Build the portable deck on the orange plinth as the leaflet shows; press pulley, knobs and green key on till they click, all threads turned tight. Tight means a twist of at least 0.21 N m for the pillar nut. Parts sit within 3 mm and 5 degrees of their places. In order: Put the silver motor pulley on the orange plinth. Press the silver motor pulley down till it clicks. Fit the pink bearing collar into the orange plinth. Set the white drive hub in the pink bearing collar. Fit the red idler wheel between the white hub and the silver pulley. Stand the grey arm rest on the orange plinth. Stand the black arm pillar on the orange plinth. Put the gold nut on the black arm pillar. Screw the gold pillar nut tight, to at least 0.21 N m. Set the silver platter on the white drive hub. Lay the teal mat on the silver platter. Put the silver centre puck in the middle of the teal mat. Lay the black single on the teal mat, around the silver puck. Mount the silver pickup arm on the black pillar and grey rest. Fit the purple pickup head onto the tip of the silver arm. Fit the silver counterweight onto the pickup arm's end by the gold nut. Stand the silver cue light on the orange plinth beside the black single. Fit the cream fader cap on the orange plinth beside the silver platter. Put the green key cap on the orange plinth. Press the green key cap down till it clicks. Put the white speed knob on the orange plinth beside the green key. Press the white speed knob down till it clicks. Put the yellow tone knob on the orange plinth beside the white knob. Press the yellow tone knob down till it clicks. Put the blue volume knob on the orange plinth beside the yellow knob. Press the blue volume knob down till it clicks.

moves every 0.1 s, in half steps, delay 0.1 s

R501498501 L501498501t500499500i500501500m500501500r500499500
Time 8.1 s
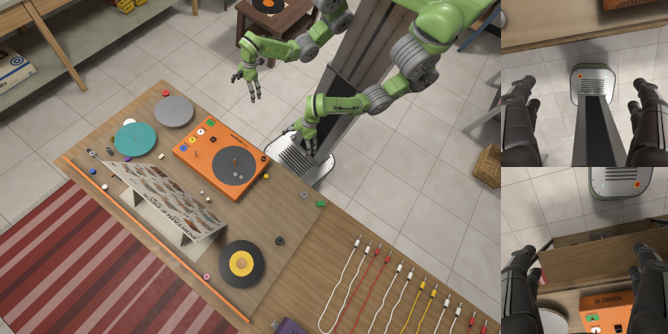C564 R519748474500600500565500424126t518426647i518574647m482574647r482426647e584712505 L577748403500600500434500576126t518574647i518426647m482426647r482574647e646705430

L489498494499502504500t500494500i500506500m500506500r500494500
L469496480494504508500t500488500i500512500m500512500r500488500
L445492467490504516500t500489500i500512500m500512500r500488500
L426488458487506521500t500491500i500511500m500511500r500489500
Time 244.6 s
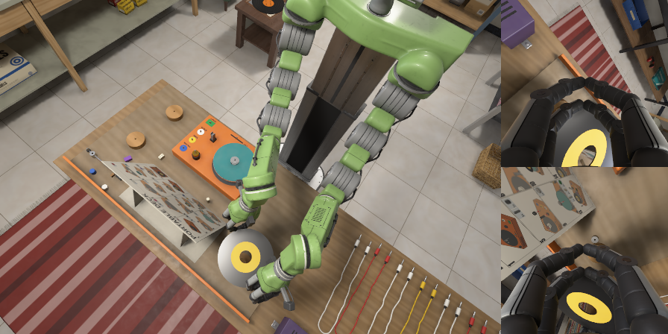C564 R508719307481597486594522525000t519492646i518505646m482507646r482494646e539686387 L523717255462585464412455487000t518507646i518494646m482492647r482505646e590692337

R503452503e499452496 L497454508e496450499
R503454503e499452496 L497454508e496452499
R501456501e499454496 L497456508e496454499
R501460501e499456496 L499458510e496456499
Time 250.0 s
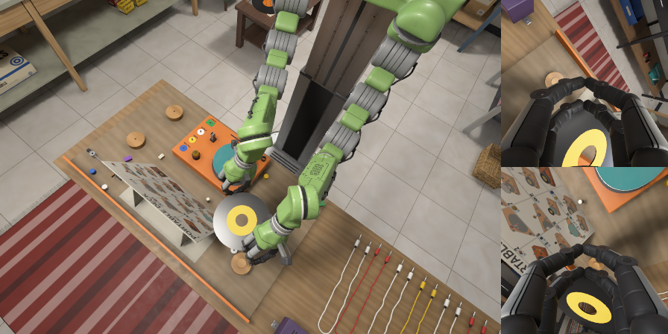C564 R504702332481597486594522526000t519492646i518505646m482506646r482493646e534668412 L519700280462585464412455487000t518507646i518494646m482492647r482505646e585673362

R497498559 L494498568
R496496575500498500500 L494496582
R496496583 L493498592503498500500
R496496586 L493498595
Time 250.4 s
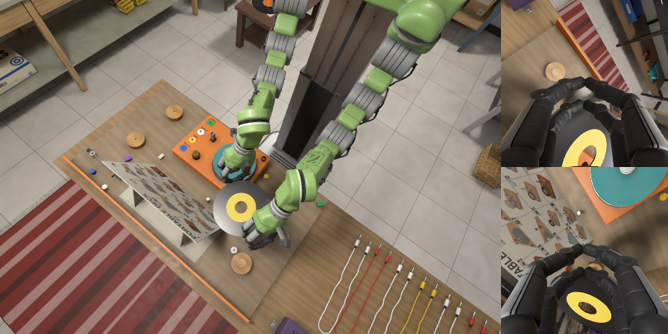C564 R503702344481597485593523527000t519492646i518505646m482506646r482493646e534675419 L519700292462585463412454486000t518507646i518494646m482492647r482505646e586681368

R496498586501498499500 L493498595
R494500585 L493500595501498499500
R497502585 L494502593
R497502585 L494502593503498500500
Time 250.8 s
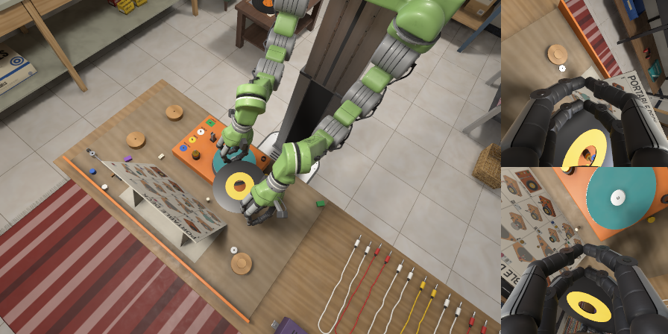C564 R501702362481597484593523528000t519492646i518505646m482506646r482493646e535681433 L518700309462585462412454485000t518507646i518494646m482492647r482505646e586689378

R497506585503498500500 L494504593503498500500
R497510585 L494510593
R497518582 L494518591
R497524579501498499500e516506572 L494526588503498500500e504518527
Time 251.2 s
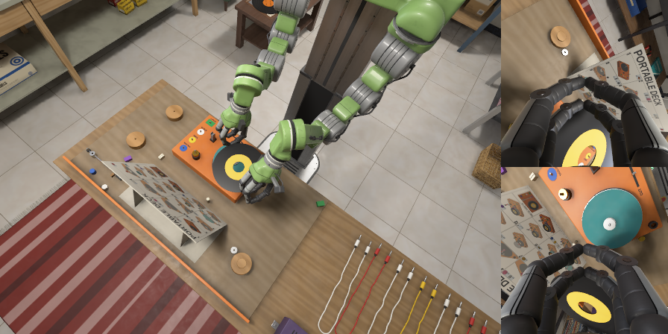C564 R500704379481597484593523529000t519492646i518505646m482506646r482493646e537685447 L517702327463585462413454484000t518507646i518494646m482492647r482505646e588695388

R497534576i500496498e518514569 L494534585t500497499
R497540574 L496542581i500504499
R499552566501498499500 L497554574503498500500
R497556557 L497556565
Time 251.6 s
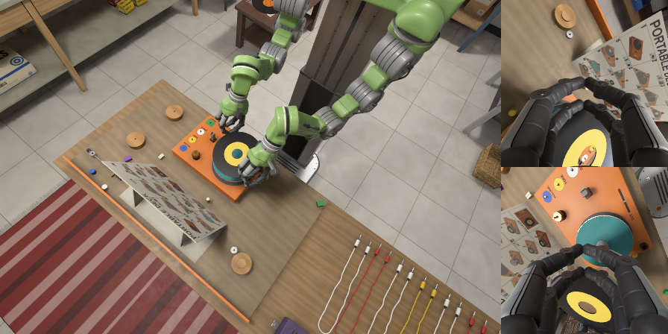C564 R499711394481597484593523530000t519492646i518505646m482506646r482493646e541689462 L516709343463585462413454483000t518507646i518494646m482492647r482505646e590703398

R500570548 L499568558501498499500i500504498
R500574540 L497574548
R501578530501498499500 L499580538501498501500
R501580521 L500580531
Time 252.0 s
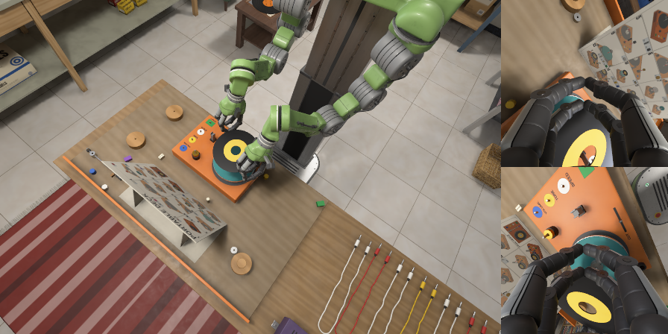C564 R498725404482597484592522531000t519492646i518505646m482506646r482493646e544699471 L516724352464585462413455482000t518507646i518494646m482492647r482505646e596710406

R503576514500498500500 L501578524501498501500
R503570508 L501572518
R504558504 L501560513t500498499
R504544501 L501544510501498501500
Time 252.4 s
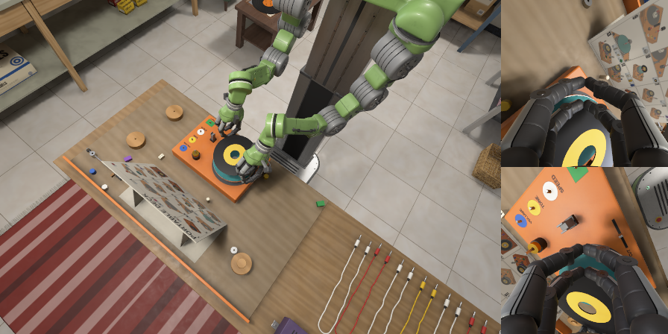C564 R498741407482597484592522532000t519492646i518505646m482506646r482493646e547708477 L516739355464585462413455481000t518507646i518494646m482492647r482505646e602716410

R503524500m500497499 L500524508
hold
L500500506
hold
